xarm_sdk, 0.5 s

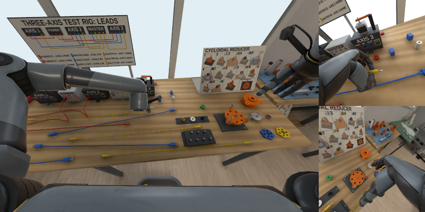R 419 -402 285, -1 25 -97, 41 -88 -23, 96, tips 17 -13 122, 29 106 123, 6 107 125, -18 107 121. L 522 72 35, 5 -24 -97, -90 -43 6, 0, tips 17 -35 107, 25 -56 108, 6 -44 67, -13 -40 60. Base. Camera 126 0 558, 62 0 -78, 1 -100 0
right.set_servo_cartesian([419.3, -401.7, 284.9, -166.5, -5.4, 23.6])
right.set_gripper_position(850)
right.move_thumb(16.9, -12.7, 121.9)
right.move_index(29.1, 106.0, 123.5)
right.move_middle(5.6, 107.0, 124.6)
right.move_ring(-18.0, 106.8, 121.1)
left.set_servo_cartesian([522.5, 71.6, 35.2, 176.5, -14.1, -63.5])
left.set_gripper_position(0)
left.move_thumb(17.4, -34.5, 106.7)
left.move_index(24.7, -55.6, 108.3)
left.move_middle(5.6, -44.0, 67.3)
left.move_ring(-13.3, -40.4, 59.7)
base.move(0.0, 0.0, 0.0)

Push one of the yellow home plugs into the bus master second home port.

right.set_servo_cartesian([419.3, -401.3, 285.1, -166.5, -5.4, 23.6])
left.set_servo_cartesian([520.3, 125.7, 69.3, 172.7, -13.6, -33.6])
left.set_gripper_position(3)
left.move_thumb(18.7, -43.4, 103.6)
left.move_index(23.7, -47.8, 104.8)
left.move_middle(5.6, -45.0, 63.5)
left.move_ring(-13.3, -41.8, 56.9)
